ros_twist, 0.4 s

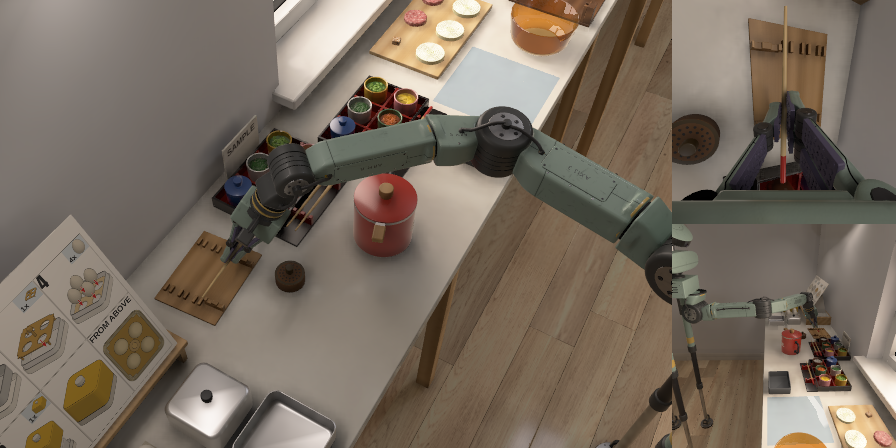R 938 277 80, 37 28 -88, 91 10 41, 6. Base. Camera 335 884 1247, 32 -52 -79, -84 -54 1

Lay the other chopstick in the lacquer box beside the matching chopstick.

twist: {linear: {x: -0.035, y: -0.221, z: 0.047}, angular: {x: 0.01, y: -0.08, z: -0.03}}
gripper: {position: 0.000}
cmd_vel: {linear: {x: 0.000, y: 0.000}, angular: {z: 0.000}}
